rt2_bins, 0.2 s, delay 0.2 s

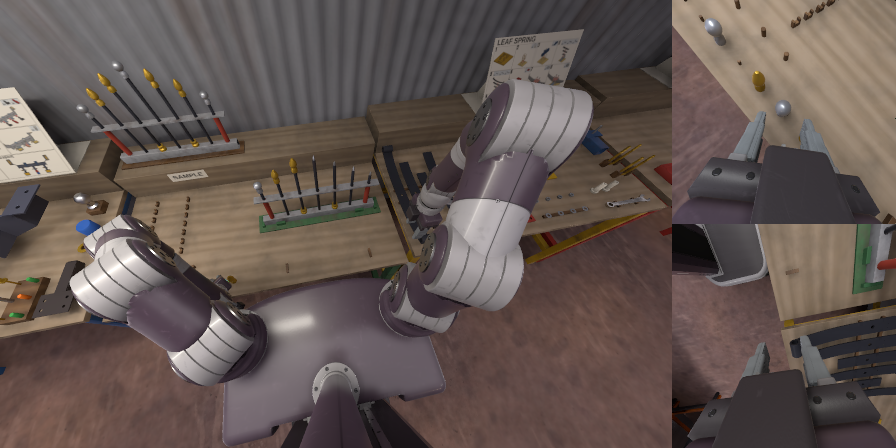R 288 -321 276, -1 0 -100, 100 -2 -1, 46. L 292 384 80, 49 42 -76, 65 -76 0, 51. Base. Camera 5 -11 909, 48 -9 -87, -19 -98 0

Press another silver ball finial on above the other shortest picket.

0 128 128 128 128 128 128 131 130 130 125 128 128 128 117 128 128 128
